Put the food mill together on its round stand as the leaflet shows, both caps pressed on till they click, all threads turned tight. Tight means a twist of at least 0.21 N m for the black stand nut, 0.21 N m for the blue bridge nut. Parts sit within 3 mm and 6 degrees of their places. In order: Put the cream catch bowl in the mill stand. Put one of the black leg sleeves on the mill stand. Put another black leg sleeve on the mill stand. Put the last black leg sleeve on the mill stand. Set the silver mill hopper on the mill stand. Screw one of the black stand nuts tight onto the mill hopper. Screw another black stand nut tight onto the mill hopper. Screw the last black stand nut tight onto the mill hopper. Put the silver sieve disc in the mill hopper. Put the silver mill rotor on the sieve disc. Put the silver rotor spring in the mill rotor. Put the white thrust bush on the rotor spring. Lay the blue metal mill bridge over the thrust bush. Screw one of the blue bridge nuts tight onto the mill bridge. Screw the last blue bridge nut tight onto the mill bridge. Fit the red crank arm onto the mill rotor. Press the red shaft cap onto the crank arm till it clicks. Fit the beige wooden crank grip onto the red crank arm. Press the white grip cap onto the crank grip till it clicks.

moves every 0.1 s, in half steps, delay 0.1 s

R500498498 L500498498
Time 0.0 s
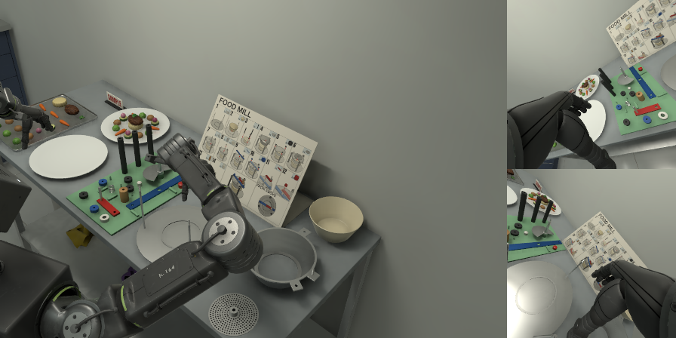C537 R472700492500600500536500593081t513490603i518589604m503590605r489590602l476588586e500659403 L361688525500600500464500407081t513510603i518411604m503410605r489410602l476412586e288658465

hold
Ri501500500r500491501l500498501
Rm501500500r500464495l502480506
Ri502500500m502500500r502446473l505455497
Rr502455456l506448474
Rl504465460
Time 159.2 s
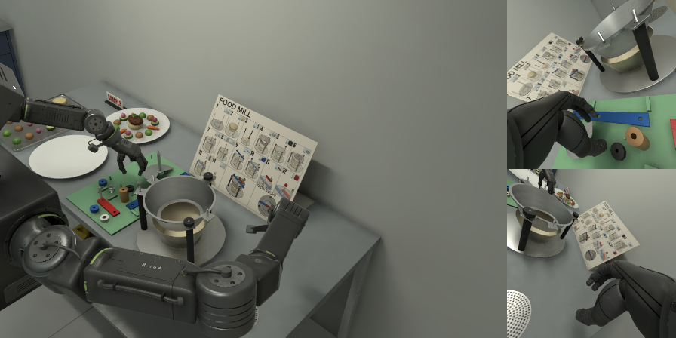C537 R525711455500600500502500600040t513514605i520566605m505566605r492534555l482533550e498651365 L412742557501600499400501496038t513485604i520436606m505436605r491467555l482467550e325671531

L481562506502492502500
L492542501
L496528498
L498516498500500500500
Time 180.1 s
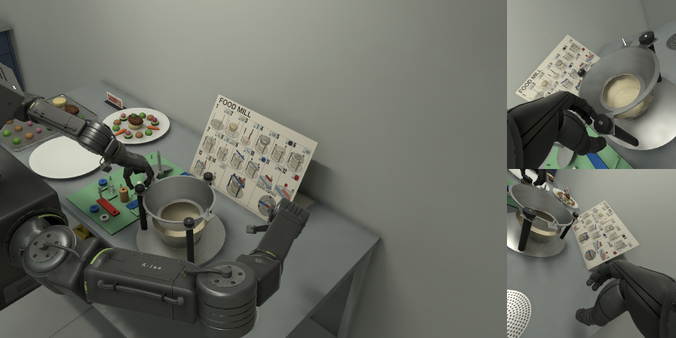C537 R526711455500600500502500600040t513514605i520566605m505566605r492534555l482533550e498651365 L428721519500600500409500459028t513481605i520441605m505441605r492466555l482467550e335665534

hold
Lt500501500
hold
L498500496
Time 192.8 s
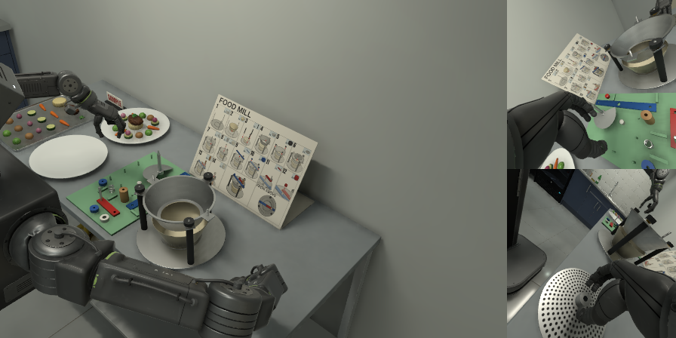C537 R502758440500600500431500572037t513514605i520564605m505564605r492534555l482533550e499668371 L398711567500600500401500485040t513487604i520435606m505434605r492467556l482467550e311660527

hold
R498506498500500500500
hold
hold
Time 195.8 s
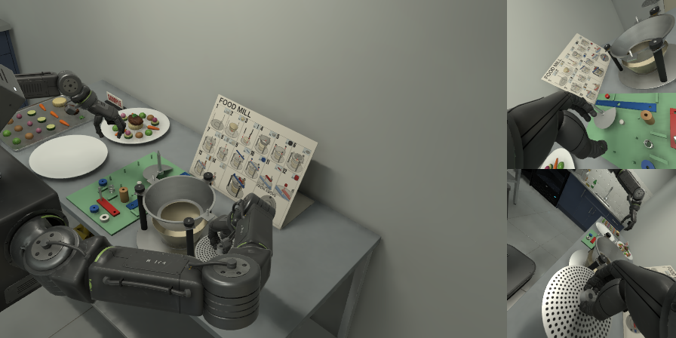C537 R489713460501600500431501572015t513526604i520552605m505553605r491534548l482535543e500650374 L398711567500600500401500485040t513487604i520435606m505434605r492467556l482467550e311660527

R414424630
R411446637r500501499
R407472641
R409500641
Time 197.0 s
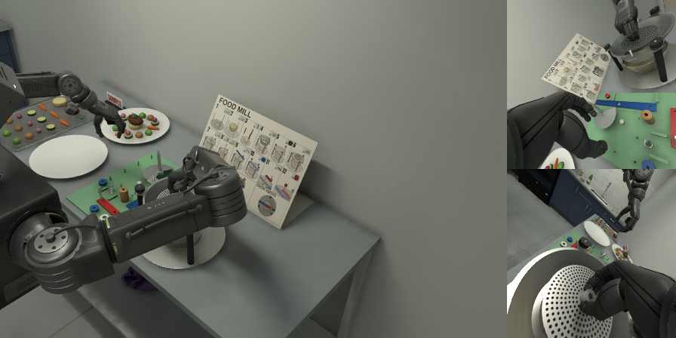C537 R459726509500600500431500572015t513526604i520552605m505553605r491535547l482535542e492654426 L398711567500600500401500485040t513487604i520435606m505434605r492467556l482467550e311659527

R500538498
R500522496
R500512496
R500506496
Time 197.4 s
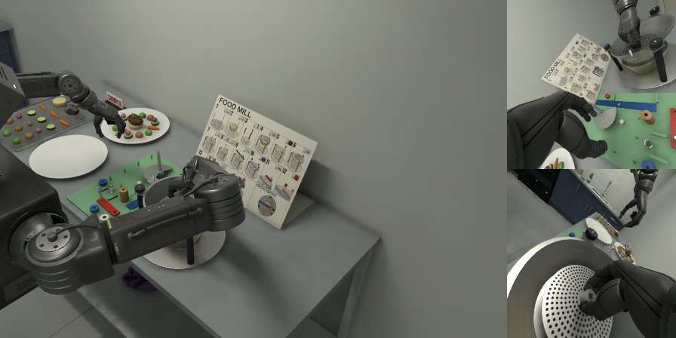C537 R459731509500600500431500572015t513526604i520552605m505553605r491535547l482535542e492657427 L398711567500600500401500485040t513487604i520435606m505434605r492467556l482467550e311659527

hold
hold
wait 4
R501498494
hold
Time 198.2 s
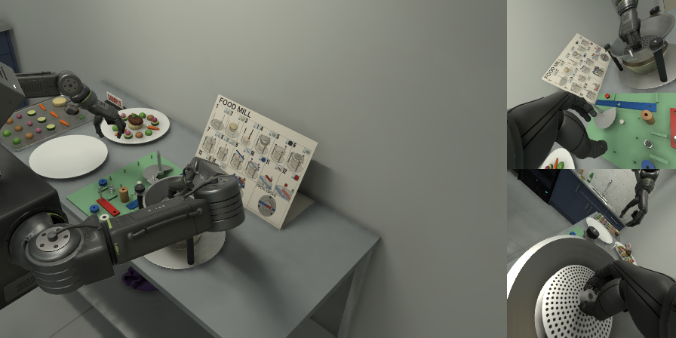C537 R459732509500600500431500572015t513526604i520552605m505553605r491535547l482535542e492657427 L398711567500600500401500485040t513487604i520435606m505434605r492467556l482467550e311659527

hold
hold
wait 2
R502500496
R502502496500500502500
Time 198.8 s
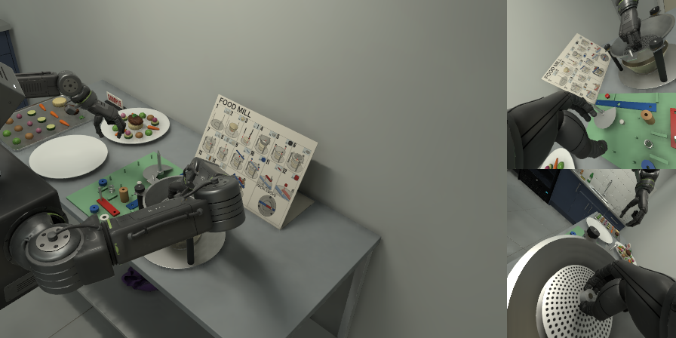C537 R459732508500600500431500572014t513526604i520552605m505553605r491535547l482535542e492657427 L398711567500600500401500485040t513487604i520435606m505434605r492467556l482467550e311659527

R502504496
R502506496
R502508496t500512497i499494498r500501500
R500510496
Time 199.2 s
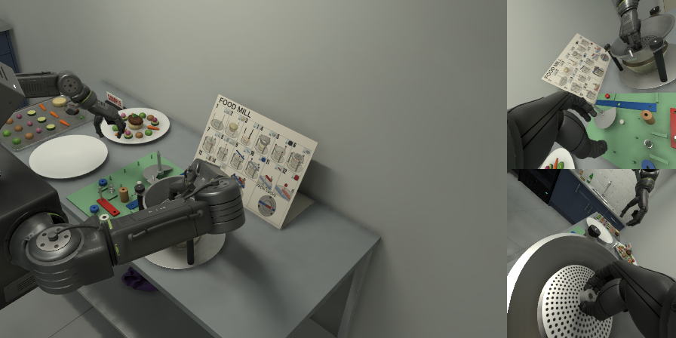C537 R460733508499600500431500572014t513526604i520552605m505553605r491535547l482535542e492658427 L398711567500600500401500485040t513487604i520435606m505434605r492467556l482467550e311659527

R500510496
R500510496
R500510496
R500508498
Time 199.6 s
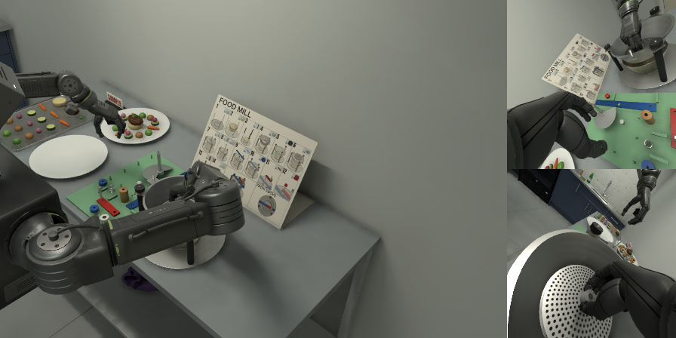C537 R460736508499600500431500572015t512525605i520552605m505553605r492536547l482535542e492660427 L398711567500600500401500485040t513487604i520435606m505434605r492467556l482467550e311659527

hold
hold
R500498496
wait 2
R500500496t501506498i500497499m500497499
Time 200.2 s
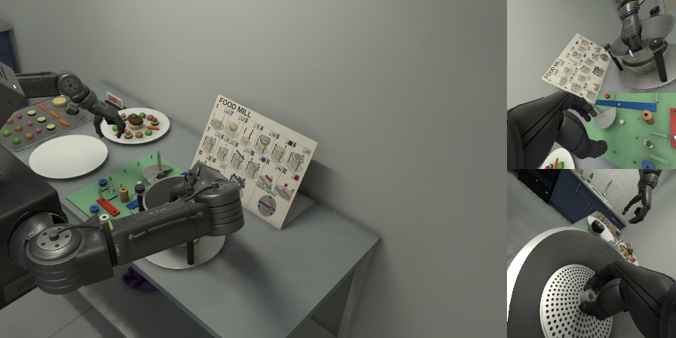C537 R460737508499600500431500572016t512524605i520552605m505553605r492536547l482535542e492661427 L398711567500600500401500485040t513487604i520435606m505434605r492467556l482467550e311659527

Rt500499500i500499500m500499500
Ri500501500m500501500
Rt500499500i500502500m500502500
Rt500498500i500503500m500503500
Rt500497500i500503500m500503500
Rt500492500i500507500m500507500r500499503l500499503
Rt501491500m500505500
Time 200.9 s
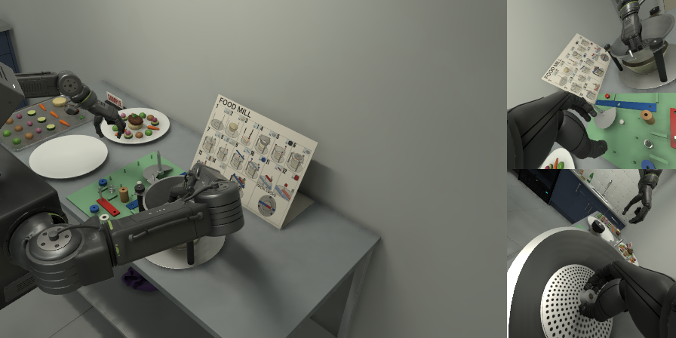C537 R460737508499600500431500572023t512521605i520556605m505558605r492536547l482535543e492661427 L398711567500600500401500485040t513487604i520435606m505434605r492467556l482467550e311659527

Rt501492499i500505500r500498506l501498505
Rt501495499l500499503
Rt500498500r500500503l500500503
Rt500502500m500501500r500500502l500500502
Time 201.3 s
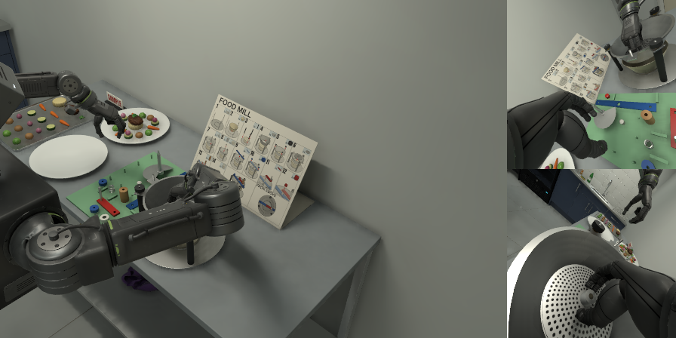C537 R460737508499600500431500572035t513514604i520561605m505561605r492534553l482533548e492661427 L398711567500600500401500485040t513487604i520435606m505434605r492467556l482467550e311659527

R500492498r500500502
R500482498t500503500
R503460494506504503500l500500501
R509436489515510506500r500500501
R520416478527516511500
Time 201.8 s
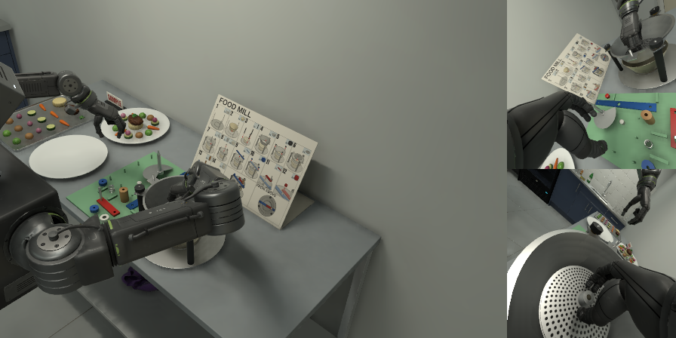C537 R460733508499600502431498573033t513517604i520561605m505562605r492534555l482533549e493658425 L398711567500600500401500485040t513487604i520435606m505434605r492467556l482467550e311659527

R534402464536522514500
R550400448542528515500
R562406439544536513500
R569420434543540509500
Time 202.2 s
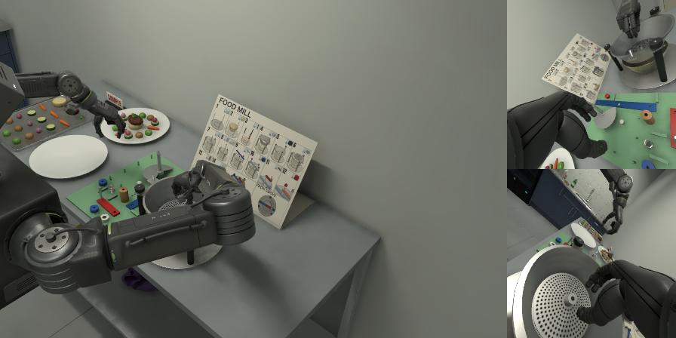C537 R465718503494597521442479579032t513517604i520561605m505562605r492534555l482533550e500652407 L398711567501600500401501485040t513487604i520435606m505434605r492467556l482467550e311659527

R571434432541544505500
R569446430537546504500e492414412
R569452430534550502500e484410427
R573458431528554499500e487446421
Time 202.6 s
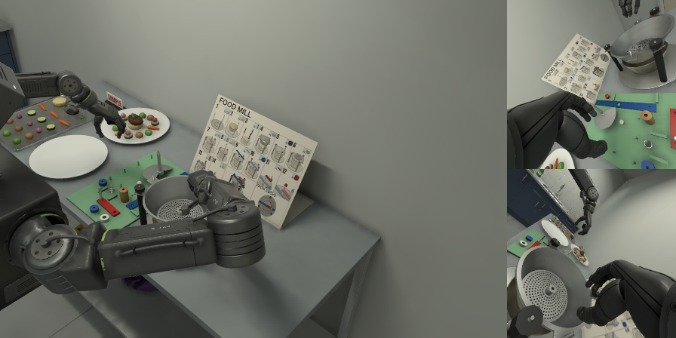C537 R477708494498590544463459583032t513517604i520561605m505562605r492534555l482533550e500640390 L398711567500600500401500485040t513487604i520435606m505434605r492467556l482467550e311659527

R577464431522558498500e492488410
R579472431514560496500e495518404
R578478429509560495500e494530408
R578482429502560498500e491530417
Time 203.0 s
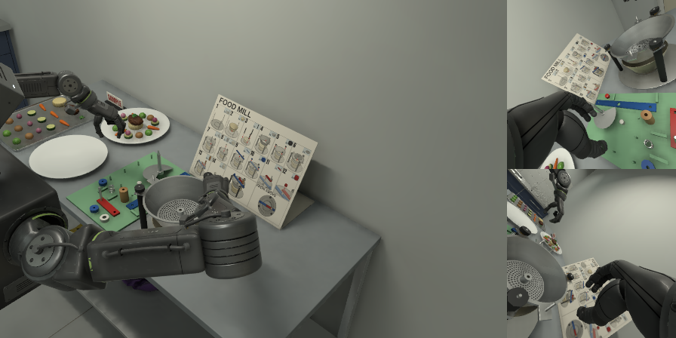C537 R488702485512584553485448584032t513517604i520561605m505562605r492534555l482533550e499638379 L398711567501600500401501485040t513487604i520435606m505434605r492467556l482467550e311659527

R580484429496560498500e488526427
R583484430488560503500e487520437
R584486428483558508500e486516443
R590488427477554515500e485514453
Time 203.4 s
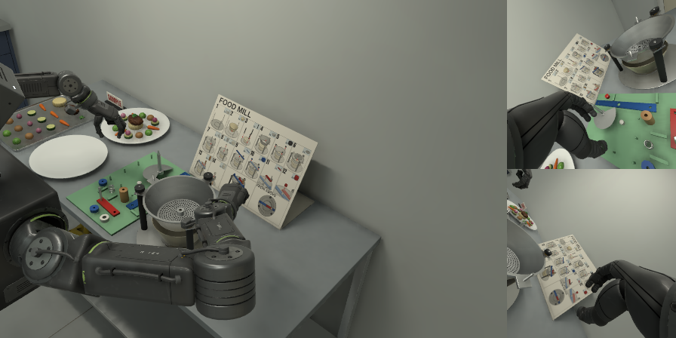C537 R503699472531584544517449584032t513517604i520561605m505562605r492534555l482533550e496644363 L398711567500600500401500485040t513487604i520435606m505434605r492467556l482467550e311659527

R596492423474550519500e485518455
R602496420469544526500e487524459
R607500417467538532500e490528467
R609506415468528538500e494528479
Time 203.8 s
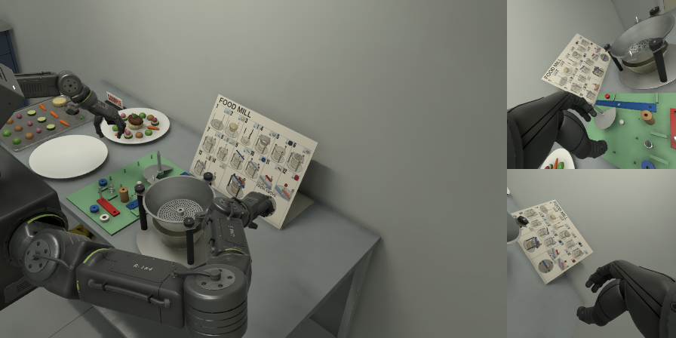C537 R519698459531592523545465582032t513517604i520561605m505562605r492534555l482533550e494647356 L398711567500600500401501485040t513487604i520435606m505434605r492467556l482467550e311659527

R605512418472516541500e496526486
R594520427478508539500e499520494
R578528439484502534500e505516506
R557530455487500526500e507514511
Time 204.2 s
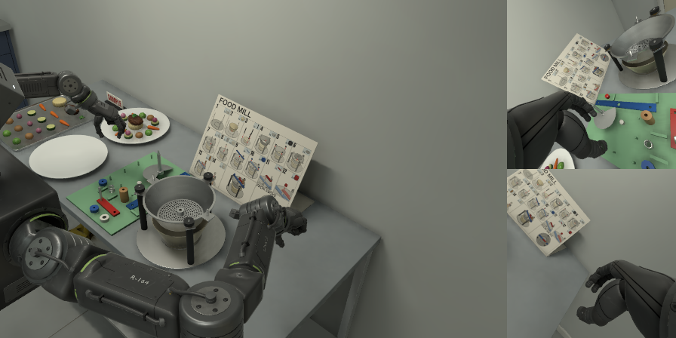C537 R535701446511599506558489580032t513517604i520561605m505562605r492534555l482533550e493651354 L398711567500600500401500485040t513487604i520435606m505434605r492467556l482467550e311659527

R535530472492500519500
R518522484
R505512493
hold
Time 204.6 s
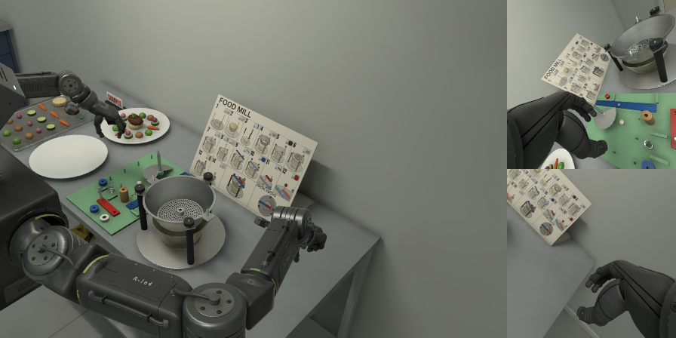C537 R541706441500600501559499581032t513517604i520561605m505562605r492534555l482533550e494653355 L398711567500600500401500485040t513487604i520435606m505434605r492467556l482467550e311659527

R498500498498500500500
R498500498
hold
B501501500
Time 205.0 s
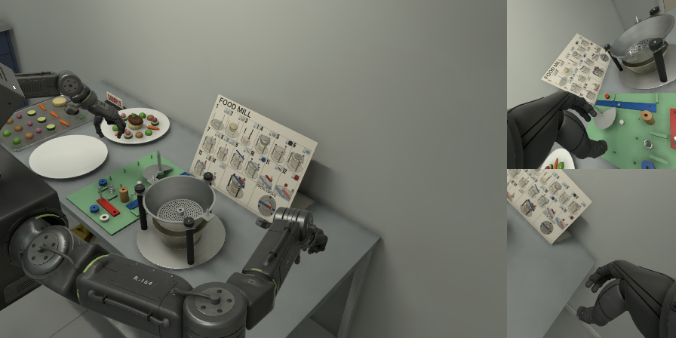C537 R541706441500600500559500581032t513517604i520561605m505562605r492534555l482533550e494653355 L398711567500600500401500485040t513487604i520435606m505434605r492467556l482467550e311659527

B505508500
B512520500
B519533500
B525543500
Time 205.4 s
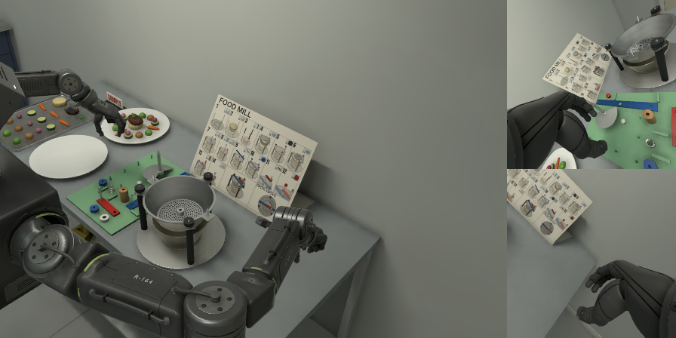C537 R540706443499600501559500581032t513517604i520561605m505562605r492534555l482533550e493653360 L398710569500600501401500486040t513487604i520435606m505434605r492467556l482467550e310659531

B529548500
B528547500
B524540501
B517528500
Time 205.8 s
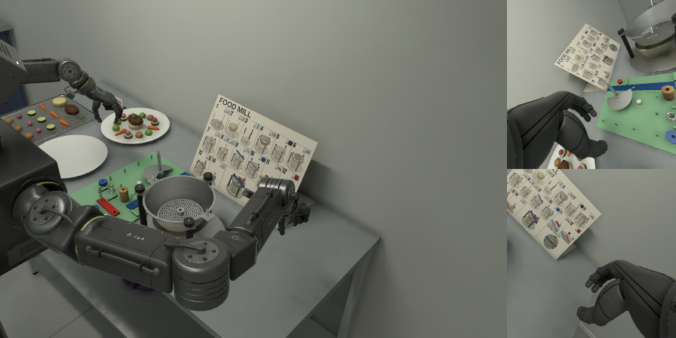C537 R531706470500600499559501581032t513517604i520561605m505562605r492534555l482533550e485653385 L389712596501600500401500485040t513487604i520435606m505434605r492467556l482467550e302659556

B509514500
hold
hold
hold
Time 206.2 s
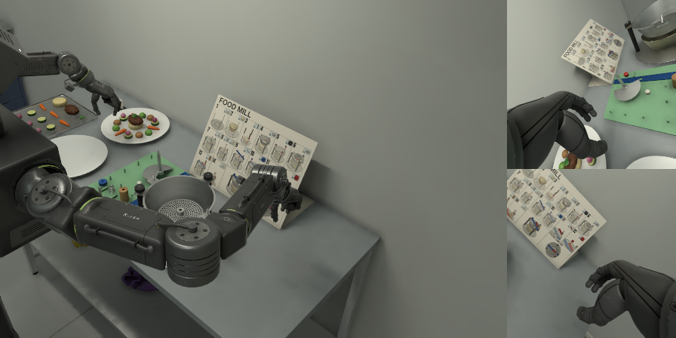C537 R530706475500600500559500581032t513517604i520561605m505562605r492534555l482533550e483653388 L387711600500600500401501485040t513487604i520435606m505434605r492467556l482467550e300659560

hold
hold
hold
hold
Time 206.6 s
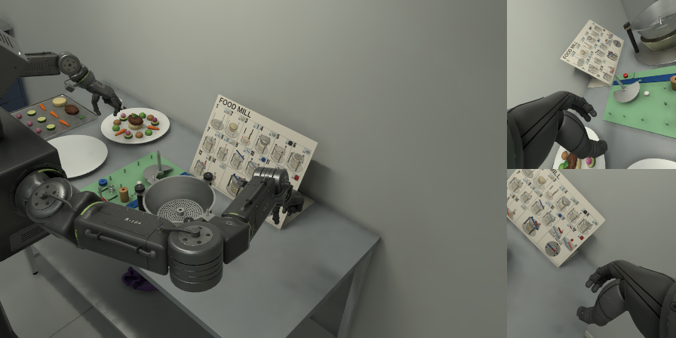C537 R530706475500600500559500581032t513517604i520561605m505562605r492534555l482533550e484653389 L388711600500600500401500485040t513487604i520435606m505434605r492467556l482467550e301659560

hold
hold
hold
hold
